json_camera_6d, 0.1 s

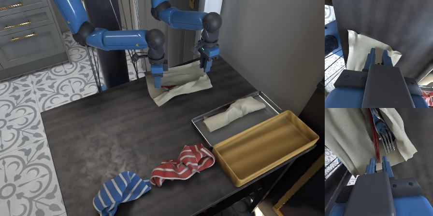R -21 -111 1098, 3 65 76, 3 76 -65, 21. L 193 -185 1132, 0 65 76, 46 67 -58, 22. Base. Camera 790, -1 -65 -76
{"right": {"position": [-0.021, -0.111, 1.098], "rotation": [0.999, -0.044, 0.002, 0.035, 0.758, -0.651], "gripper": 0.021}, "left": {"position": [0.193, -0.185, 1.132], "rotation": [0.886, -0.354, 0.298, 0.463, 0.672, -0.578], "gripper": 0.022}, "base": [0.000, 0.000, 0.000]}

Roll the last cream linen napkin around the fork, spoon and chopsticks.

{"right": {"position": [-0.020, -0.107, 1.105], "rotation": [1.000, 0.002, -0.011, -0.009, 0.759, -0.651], "gripper": 0.021}, "left": {"position": [0.193, -0.185, 1.132], "rotation": [0.886, -0.354, 0.298, 0.463, 0.672, -0.578], "gripper": 0.022}, "base": [0.000, 0.000, 0.000]}
